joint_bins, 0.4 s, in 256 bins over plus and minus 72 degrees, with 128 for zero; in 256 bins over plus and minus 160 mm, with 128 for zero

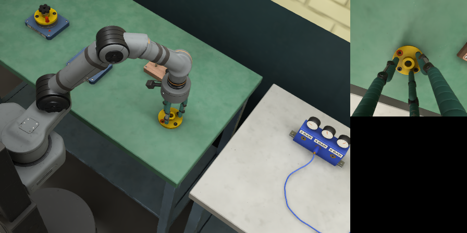R joints -8 51 36 89 -18 65 -41, 509 -258 30, -1 0 -100, 34 94 0, 54. Torso joints 691. Base. Camera -292 -707 1401, 49 26 -83, 59 -80 9

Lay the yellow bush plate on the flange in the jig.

128 128 128 128 129 127 127 27 128 128 128 128
